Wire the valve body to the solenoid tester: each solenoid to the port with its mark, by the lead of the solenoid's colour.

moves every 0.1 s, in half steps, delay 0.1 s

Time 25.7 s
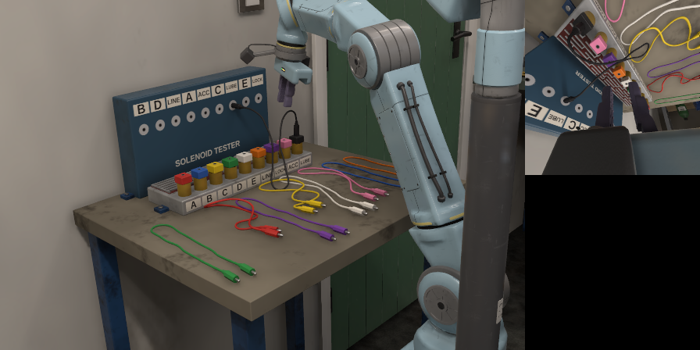C520 R510580586487599503552510415021e547542510

R543528459473420475500
R543532459470420480500
R542534461468422484500
R544536462463420488500
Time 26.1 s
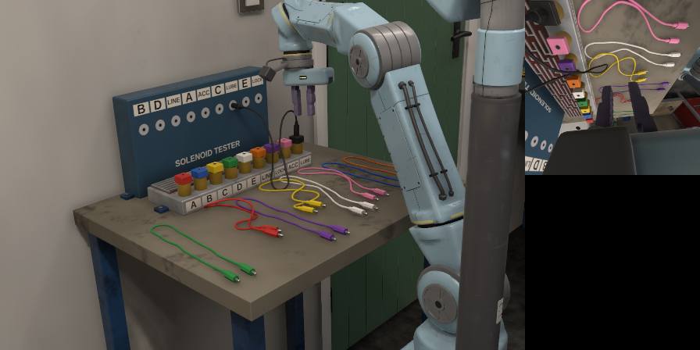C520 R519586577508598480590485460021e548543513

R542540461459422493500
R543546459454422497500
R544550457450424501500
R546552458443426504500
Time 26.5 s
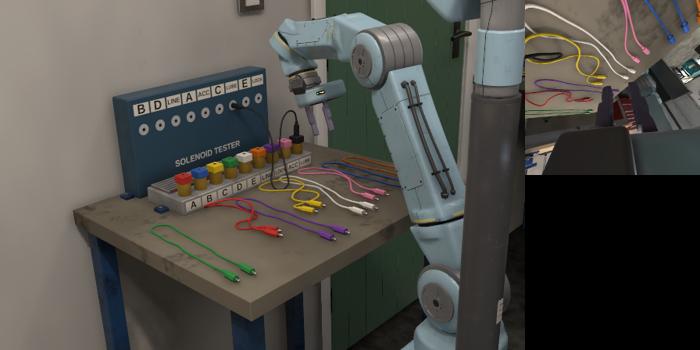C520 R528595568528587459595480522021e550544516

R544550462446434506500
R539546466453446506500
R529536474469462504500
R518524483483480504500
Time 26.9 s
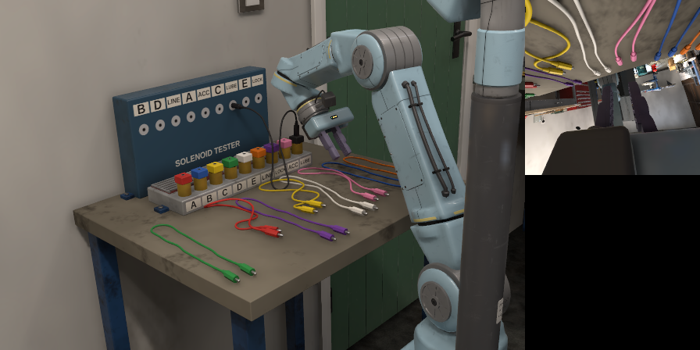C520 R536605561544572447578498562021e550545519

R509512489494492501500
hold
hold
R500500500500500500500
